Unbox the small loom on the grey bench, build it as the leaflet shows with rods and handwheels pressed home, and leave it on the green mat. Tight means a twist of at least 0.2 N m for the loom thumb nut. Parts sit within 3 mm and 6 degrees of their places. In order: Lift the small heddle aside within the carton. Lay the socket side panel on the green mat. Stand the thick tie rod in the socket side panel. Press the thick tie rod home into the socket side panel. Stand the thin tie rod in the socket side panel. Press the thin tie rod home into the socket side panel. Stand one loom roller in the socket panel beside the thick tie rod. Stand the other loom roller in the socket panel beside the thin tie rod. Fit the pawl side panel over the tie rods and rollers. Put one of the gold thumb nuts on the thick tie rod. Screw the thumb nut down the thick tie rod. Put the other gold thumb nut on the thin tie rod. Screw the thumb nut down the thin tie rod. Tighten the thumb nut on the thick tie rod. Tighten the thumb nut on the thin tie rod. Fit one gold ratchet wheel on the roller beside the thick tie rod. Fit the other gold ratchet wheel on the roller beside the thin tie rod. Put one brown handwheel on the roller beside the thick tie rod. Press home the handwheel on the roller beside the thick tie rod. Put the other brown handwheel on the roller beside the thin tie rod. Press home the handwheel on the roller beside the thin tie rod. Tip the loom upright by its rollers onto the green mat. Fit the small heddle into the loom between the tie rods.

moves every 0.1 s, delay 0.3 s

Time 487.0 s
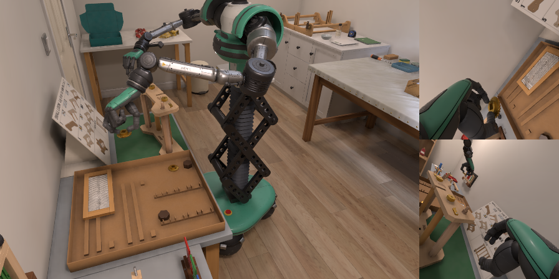C533 R408627596489590457474456414034t515522624i524571625m507571626r490541566l478539560e470582701 L432609438512591461596499529010t518471607i518436608m506455563r490457556l478458551e531582469

R504501501 L482491554500506500500
L483496556501506501500
L484499556501507501500e479503510
L485500556501507500500t500496498i501507496r500499499e478502511
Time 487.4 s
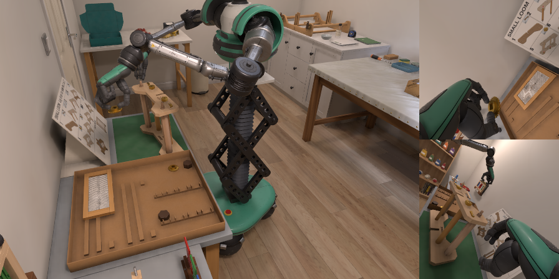C533 R413629597494589456484455412034t515522624i524571625m507571626r490541566l478539560e471582702 L423601458509591461598499521010t518471607i518436608m506455563r490457556l478458551e521583472

L486499556501506500500t500498499i500505497
L487500557501506500500t500499499m500500502r500500501l501501501
L490501558501506500500i501504498m500501503r500501502l501501502
L494503558501507500500t500498499r500501503
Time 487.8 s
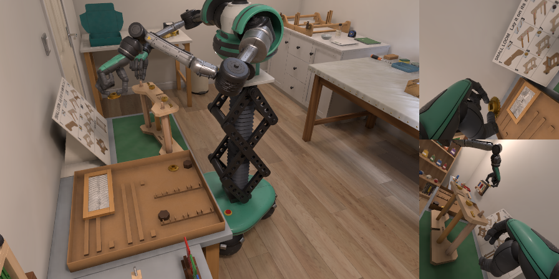C533 R414629597494589456484455412034t515522624i524571625m507571626r490541566l478539560e471582702 L416600481505592461599500512010t518471607i518437608m506455563r490457556l478458551e512584477

L497504558501507500500r500501502l500500502
L502505558501506500500
L505506558501506500500e483505516
L509508557501506500500e485505516
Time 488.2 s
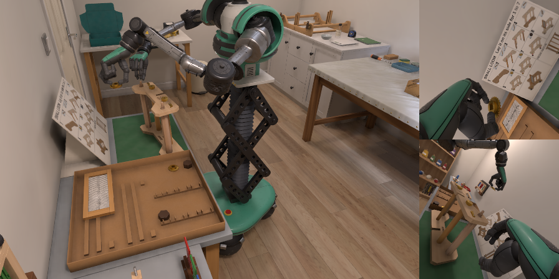C533 R414629597494590456484455412034t515522624i524571625m507571626r490541566l478539560e471582702 L412601504501592461600500503010t518471607i518437608m506456566r490458558l479459553e503587483

L511509556501507500500m500500501
L512509557501507500500
L513510556500506500500
L513509556500506500500
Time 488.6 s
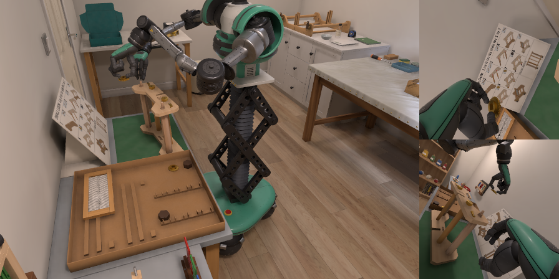C533 R414629597494590456484455412034t515522624i524571625m507571626r490541566l478539560e471582702 L415604528498593462600500494010t518471607i518437608m506456566r490458559l478459554e497590490

R500500500 L513511554501506500500
L511517545501505500500
L508523532501503500500
L504523516501502500500
